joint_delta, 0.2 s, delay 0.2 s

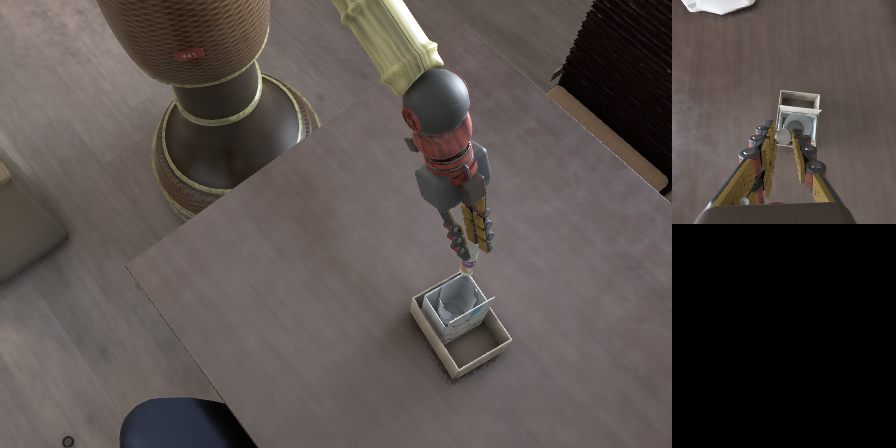R joints -30 46 13 56 1 41 -1, 790 452 278, 33 21 -92, 51 -86 -1, 20. Torso joints 287. Camera 1170 235 1271, -41 2 -91, 13 99 -4

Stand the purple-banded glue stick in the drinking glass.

R517539497469499486501498
